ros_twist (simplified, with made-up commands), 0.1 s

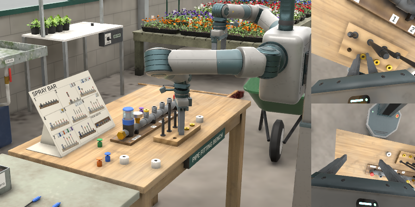R 440 -282 268, 0 0 -100, 0 100 0, 128. L 446 191 37, 0 0 -100, 50 -87 0, 23. Base. Camera -354 2110 842, 41 -86 -31, -90 -44 0

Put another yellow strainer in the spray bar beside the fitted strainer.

right_twist: {linear: {x: 0.000, y: 0.000, z: 0.000}, angular: {x: 0.00, y: 0.00, z: 0.00}}
right_gripper: {position: 0.128}
left_twist: {linear: {x: 0.001, y: -0.004, z: 0.086}, angular: {x: 0.00, y: 0.00, z: 0.00}}
left_gripper: {position: 0.000}
cmd_vel: {linear: {x: 0.000, y: 0.000}, angular: {z: 0.00}}
